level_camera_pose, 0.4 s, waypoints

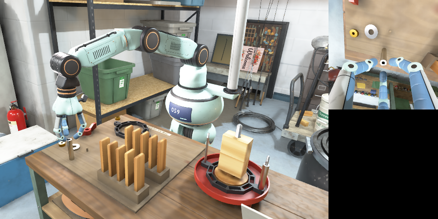R -324 437 756, -6 100 -5, 63 0 -77, 30, tips 0 -23 146, 20 12 146, -20 12 146. Base. Camera 549, 2 39 92, 100 -4 0
R419609439494600495563500423030t500500500i500500500m500500500 B500500500

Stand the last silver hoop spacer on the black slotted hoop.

R419616439494600495563500422034t500498500i502501500m499501500
